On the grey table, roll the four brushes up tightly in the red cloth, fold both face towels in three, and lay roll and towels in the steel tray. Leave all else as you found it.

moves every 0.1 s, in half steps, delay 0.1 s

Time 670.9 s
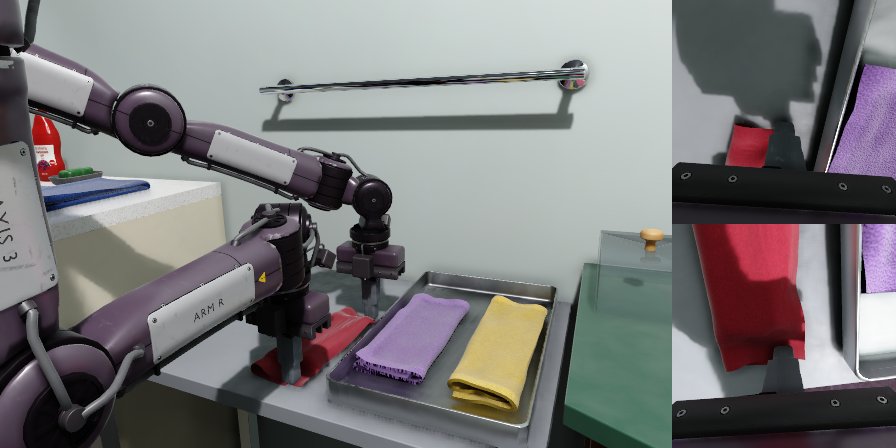C514 R482598408500600501585501448000e447548326 L514598457499600500590500457000e436507429

R497466499 L493476497e476538500
R496470498499502498536 L492476498502498499534e486520500
R498478497499516498500 L494478499
R500484500500530500500 L494482499
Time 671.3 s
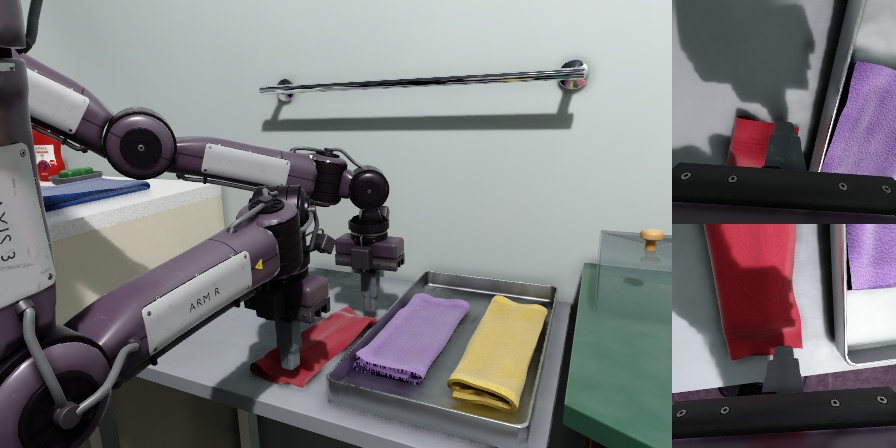C514 R482592407500600500585500447000e445548327 L513594456500600500590500457000e431514430

R500486500500538500500 L497484499
R500486500500538500500 L496486498
R500488500500538500500 L496484498
R500488500499538498500 L496484498
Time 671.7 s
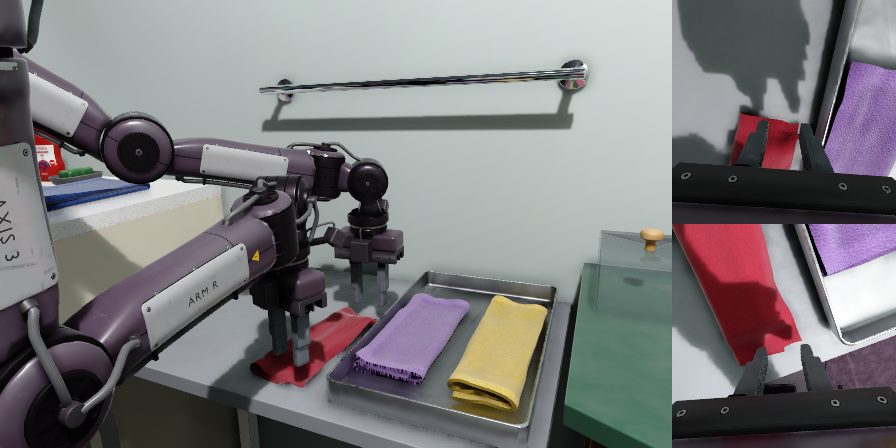C514 R482589407500600500569500427036e445548327 L513591457500600500591500458034e430516430

R501488502499538498500 L496486498
R501490502500538500500 L498486497
R501490502502538499500 L496486498
R501490502502538499500 L496486498
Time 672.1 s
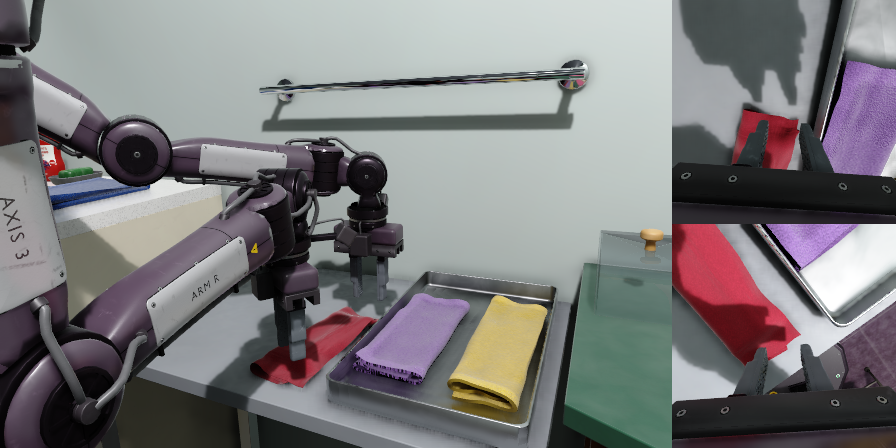C514 R483586408500600499545499411036e447548327 L513588457500600500591500458034e429517429

R502490503500538500500 L497488499
R502492503500538500500 L496488498
R504494502500536500500 L496488498
R503492501500538500500 L496490498
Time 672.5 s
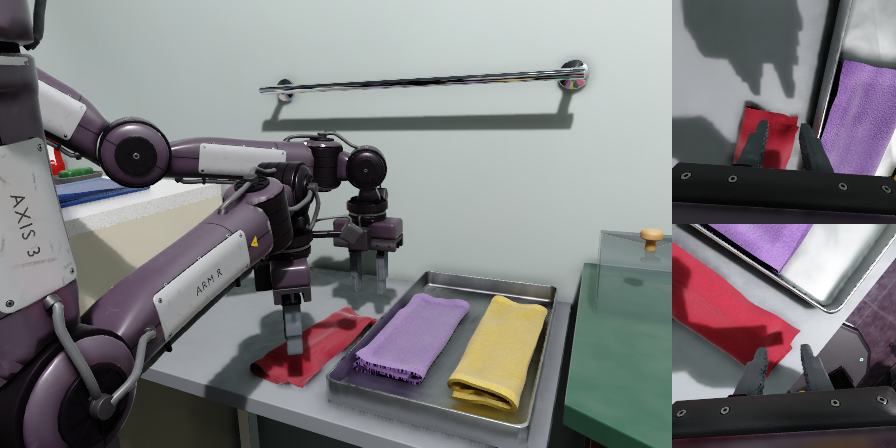C514 R484584409500600500513500401036e450548327 L513585457500600500591500458034e429517429

R501492502500538500500 L496492498
R502494503500538500500 L496492498
R505496504500538500500 L496492498
R505496504500536500500 L497492499
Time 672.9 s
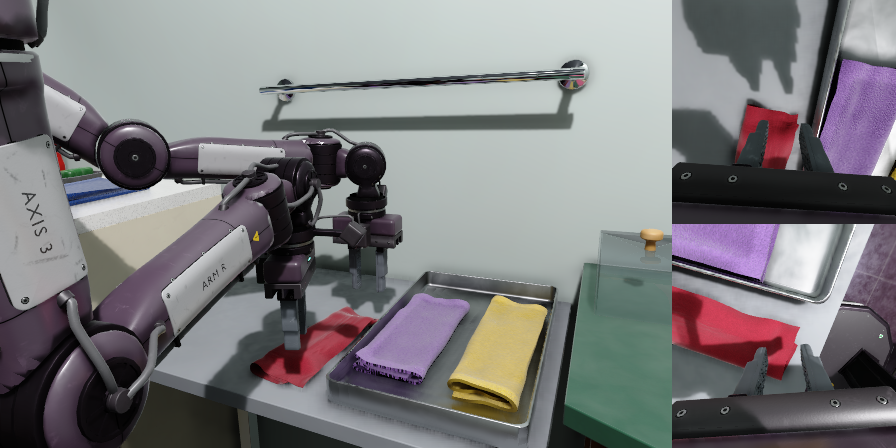C514 R485583409500600500484500401036e452548327 L513584456500600500591500458034e428518429

R505496504500536500500 L497494499
R503496505502538499500 L496494498
R503498505502538499500
R505498504500536500500 L496496498
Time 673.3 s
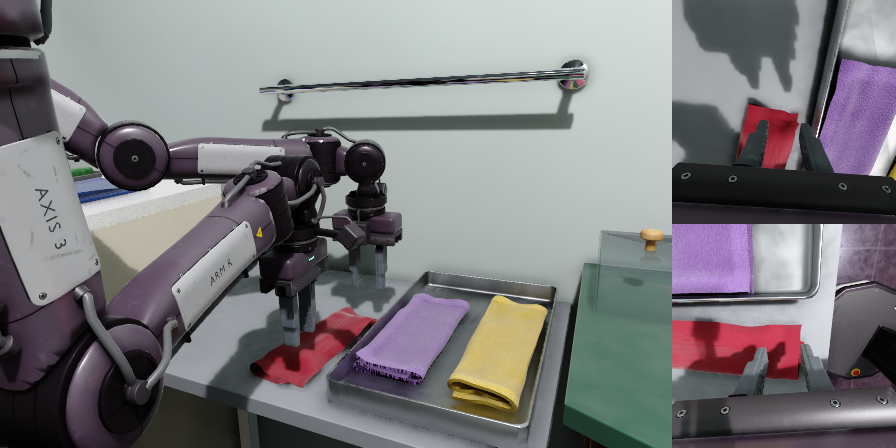C514 R486583411500600500457500410036e454548328 L513583456500600500591500457034e428518429

R504498502500522500500
hold
hold
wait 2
L497498499
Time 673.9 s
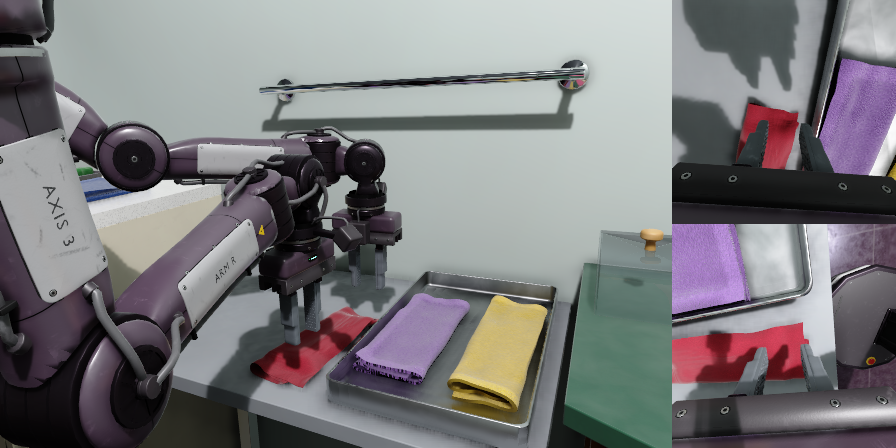C514 R487583411500600500445500416036e456548328 L512583456500600500591500458034e428519429

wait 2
R497504499 L499502498
R497516499e496516505 L499516498e504510502
R499530498e497534507 L499530498e503530501
R499534498e501538504 L497534499e503536501
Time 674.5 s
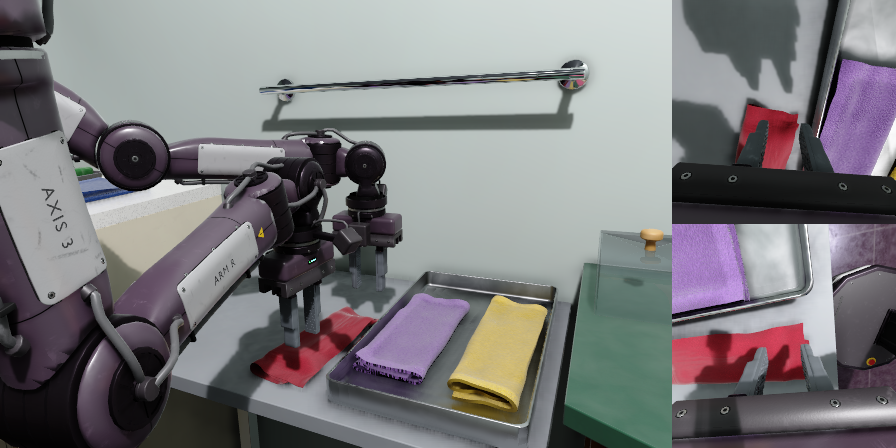C514 R487584411500600500445500416036e455549328 L513584456500600500591500458034e428519429

R497524499e502528506 L497524499e502524503
R497510499e501514504 L496510498e502508503
hold
hold
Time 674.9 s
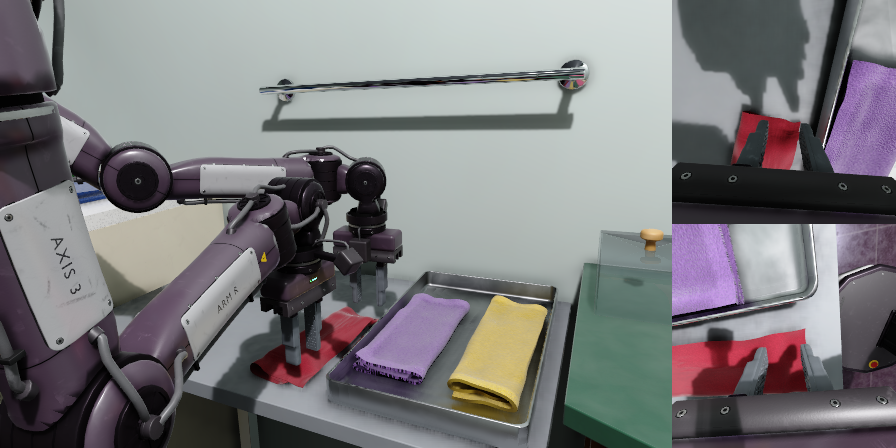C514 R487590411500600500445500416036e455555328 L513590457500600500591500458034e428526429

hold
hold
R503510498500500500497 L497508499500506500500
R507522495500500500497 L497518499501510502500
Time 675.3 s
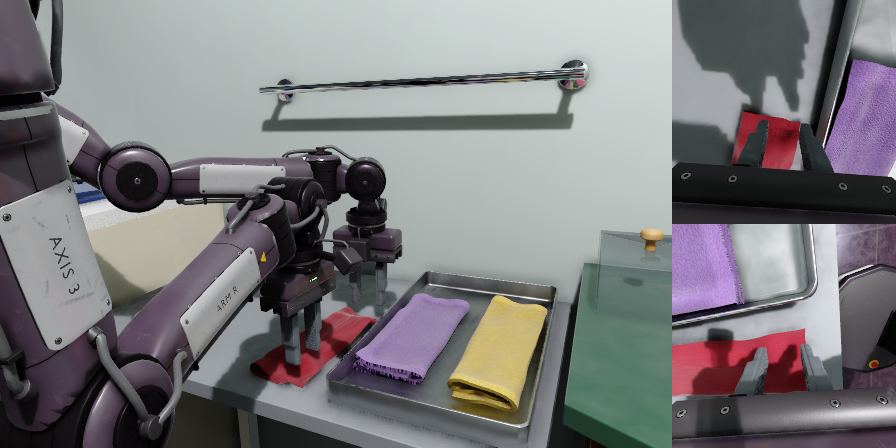C514 R487590411500600500445500416036e455555328 L513590456500600500591500458034e428526429

R507526495500498500500 L497522502501510502500
R505522497 L497520502501508502500
R503512498 L496512501
L496502498500502500500
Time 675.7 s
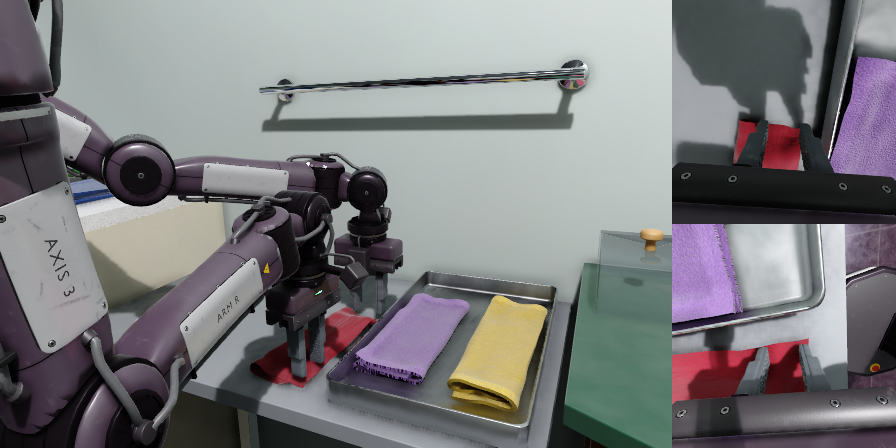C514 R488595410500600500446500416033e454555328 L512595457499600501587501451034e429523430

hold
hold
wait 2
R499502498 L497500499
R499506498 L496504498
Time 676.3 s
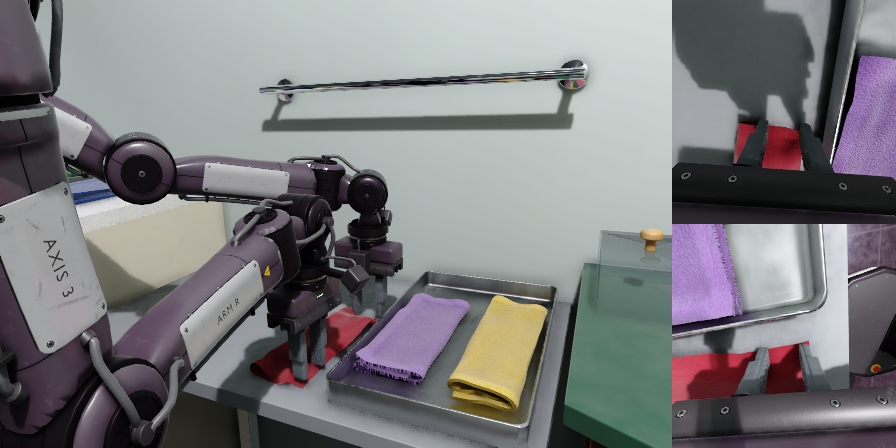C514 R488596410500600500446500416033e454555328 L512596457499600501587502451034e429523430

R499510498 L498508497
R499510498 L496510498
R497508499499498498500 L496506498
L496502498
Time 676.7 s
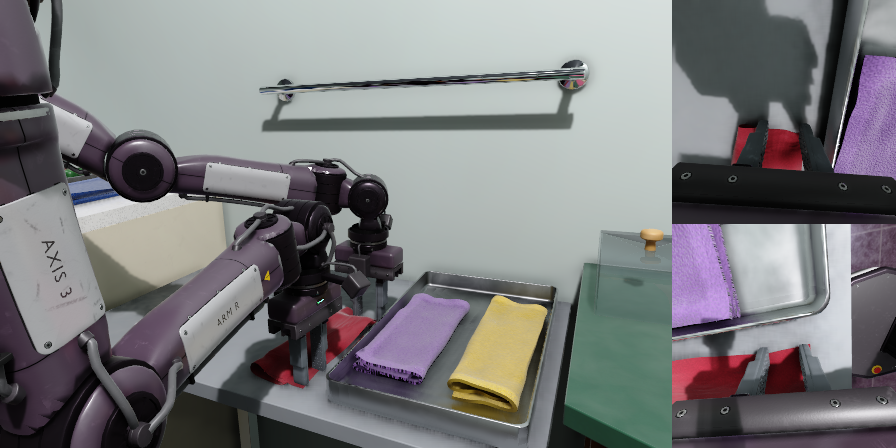C514 R489597410500600500446500416033e454555327 L512597457499600500587502450034e430522430

R499502498500500500500
hold
hold
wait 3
L496504498
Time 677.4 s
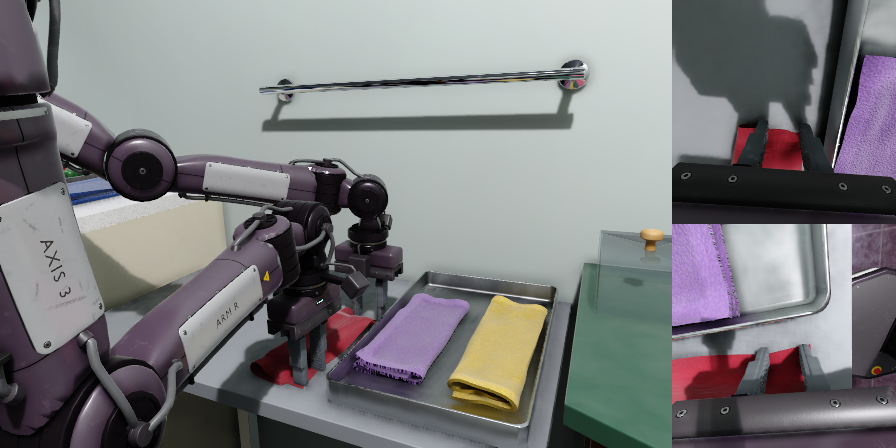C514 R488598410500600500446500416033e454555328 L513597457499600500587501451034e430522430

hold
R499504498
R499504498500500500497 L496502498501500502497
hold
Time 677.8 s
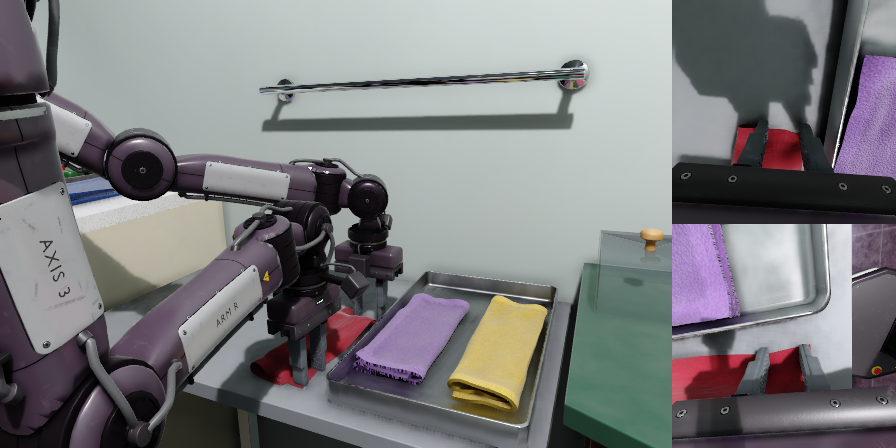C514 R488598410500600500446500416033e454555328 L512597457499600500587501451034e430522430

R499502498500500500497 L496502498500500500497
L494502499500500500497
R499502498500500500497 L494502499500500500497
R499504498499500498497
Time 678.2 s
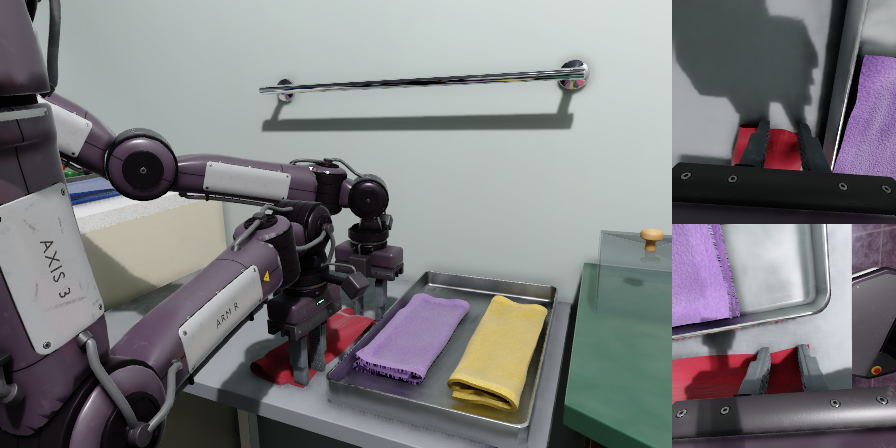C514 R488598410500600500446500416030e454555328 L513597457499600500587502451031e430522430

L494504499
R499502498500500500500
R499502498500500500497 L494502499501500502497
hold
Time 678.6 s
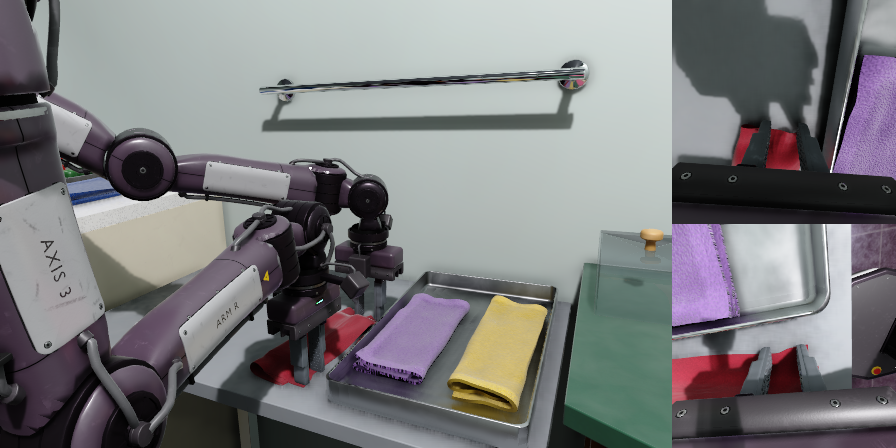C514 R488598410500600500446500416024e454555328 L513597457499600500587501451025e430522430

R499504498500500500497 L494504499500500500497
hold
R499504498500500500497 L494502499500500500497
hold
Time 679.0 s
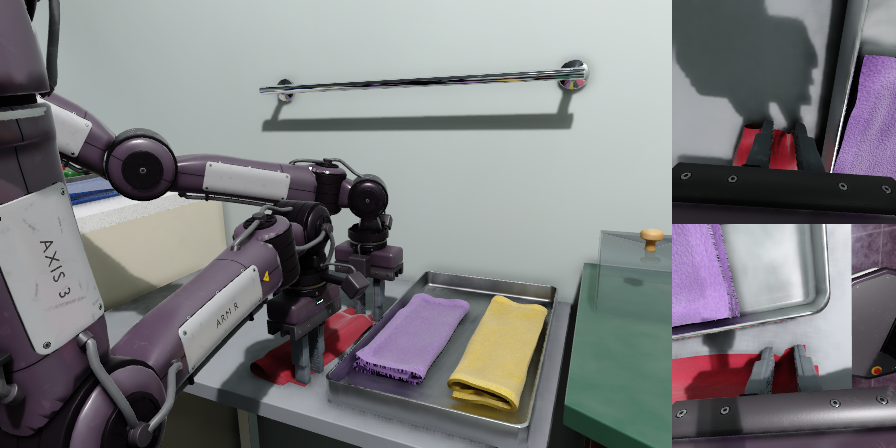C514 R488598410500600500446500416019e454555327 L513597457499600500587501451020e430522430

R499504498500500500497 L494502499501500502497
L494504499
R499502498500500500497 L497504499502500499497
hold
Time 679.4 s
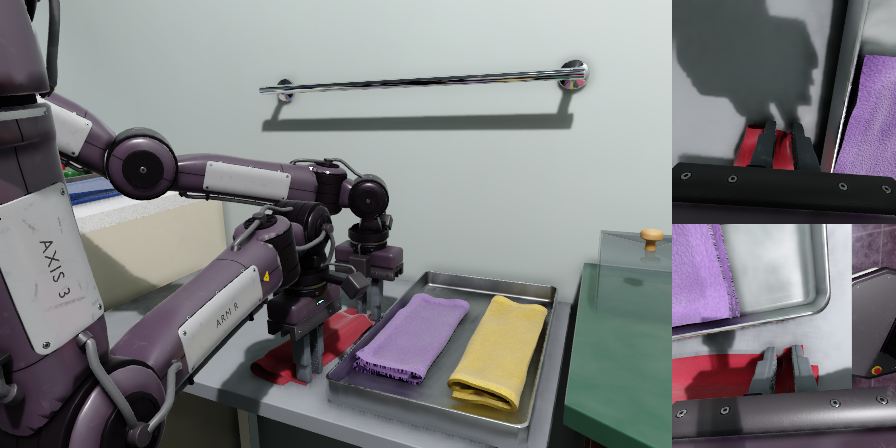C514 R488598410500600500446500416014e454555327 L513597457498600501587502451014e431522430

R499504498499500498497 L494502499500500500497
hold
R499504498500500500497 L494504499500498500497
hold
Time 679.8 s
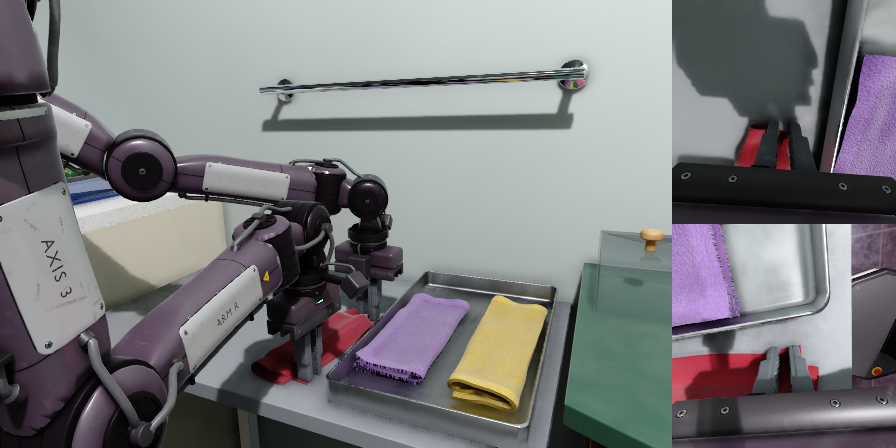C514 R488598410501600500446500416007e455555327 L512597457499600501587502451007e430522430

R499504498500500500497 L497504499500500500497
L497504499
hold
hold
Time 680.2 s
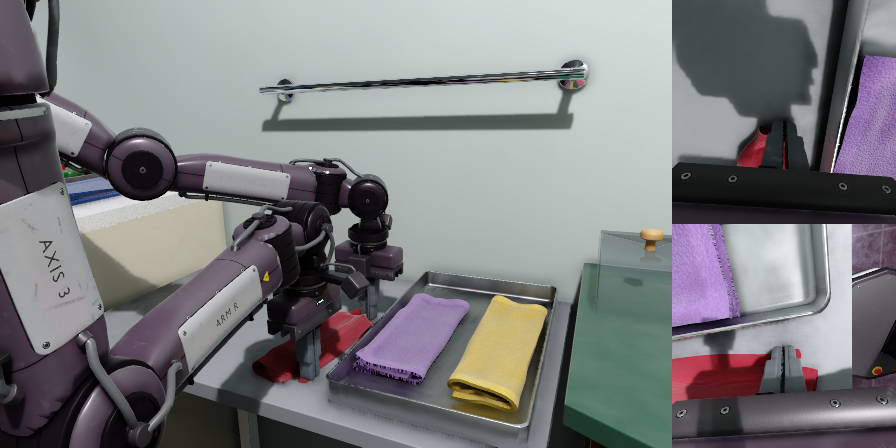C514 R489598410500600500446500416001e454555327 L513598457499600501587502451002e430522430

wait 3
L496502498
hold
hold
L494504499
hold
hold
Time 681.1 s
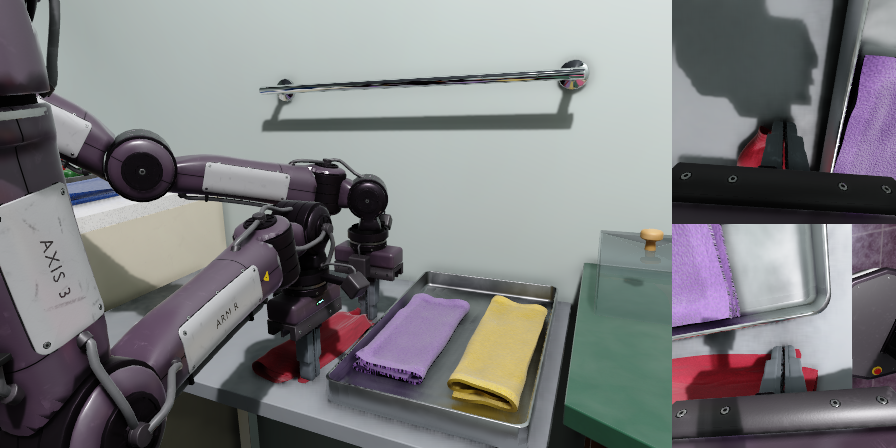C514 R489598410500600500446500416001e454555327 L512597457499600501587501451002e430522430

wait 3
R497498499 L494498499
R497492499 L494492499
R497486499 L496488501
R494484499 L494484499
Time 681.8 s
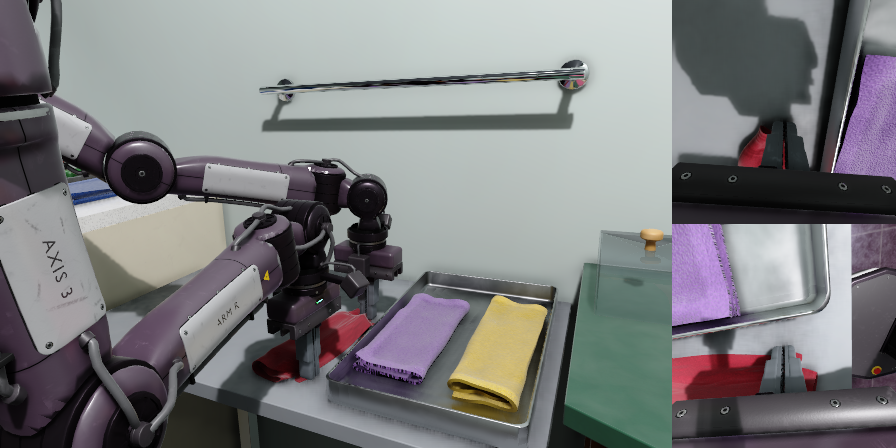C514 R488597410500600500446500416001e454555327 L512597457499600501587502451002e430523430

R494484499 L493482500
R496484501 L494482502
R495484503 L492482503
R493484505 L491482501
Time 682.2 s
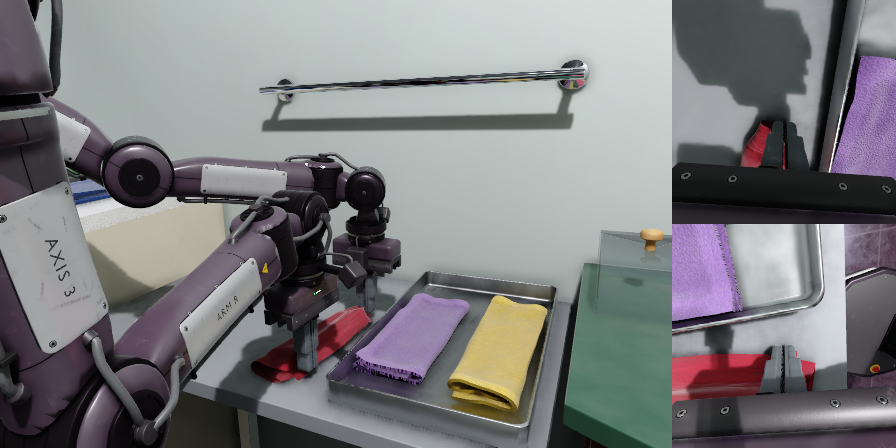C514 R488594411500600500446500416001e455555328 L512594457499600501587501451002e428525430

R492482503 L491482501
R492482503 L491482504
hold
R497496499
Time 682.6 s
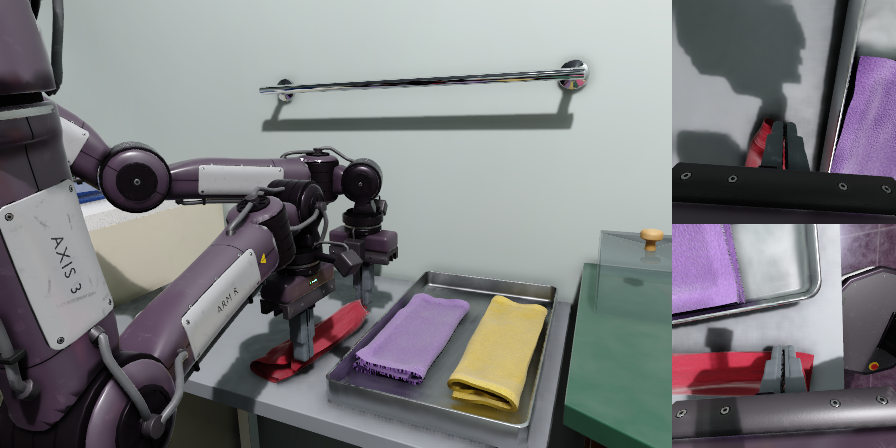C514 R486590412501600500446500416001e456555329 L510590458499600501587501451002e427526430

hold
hold
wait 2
L498496497
hold
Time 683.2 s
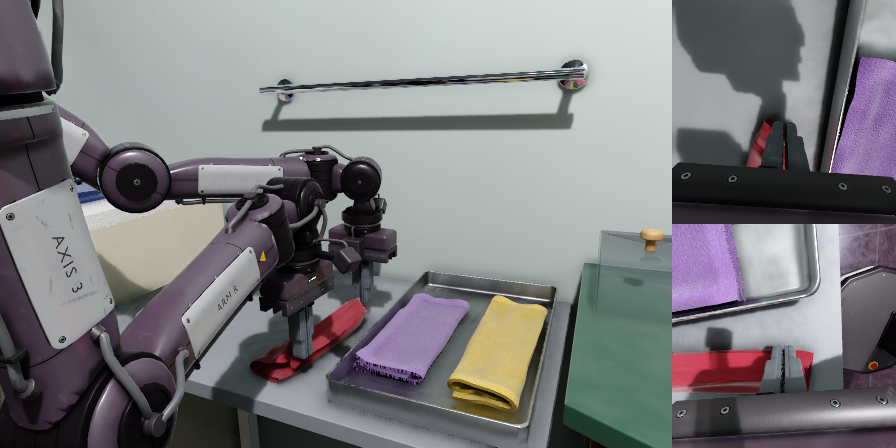C514 R486590412500600500446500416001e456555329 L510590458499600501587502451002e427526430

hold
L499498498
hold
hold
hold
